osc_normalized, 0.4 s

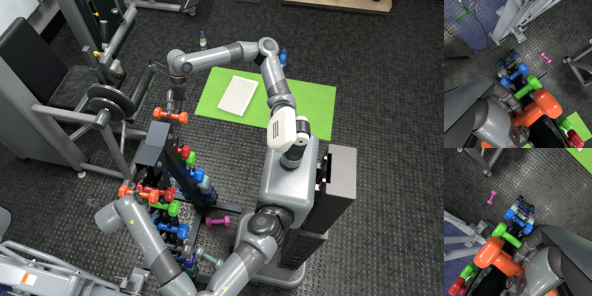R 544 -193 1218, 2 91 -41, -2 -41 -91, 17, tips 18 30 123, 25 63 125, 6 63 125, -14 63 120. L 548 174 1220, 2 -91 -41, -2 -41 91, 17, tips 18 -33 123, 25 -67 125, 6 -66 124, -14 -64 120. Base. Camera 129 503 2234, 15 -49 -86, -97 -22 -4

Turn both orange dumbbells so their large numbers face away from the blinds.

[-0.010, 0.000, -0.003, 0.000, 0.000, 0.000, 0.96, 0.000, 0.000, 0.000, 0.000, 0.000, 0.000, 0.000, 0.000, 0.000, 0.000, 0.000, 0.000, -0.001, 0.003, 0.001, 0.000, 0.000, 0.000, 0.95, 0.000, 0.000, 0.000, 0.000, 0.000, 0.000, 0.000, 0.000, 0.000, 0.000, 0.000, 0.000, 0.000, 0.000, 0.000]
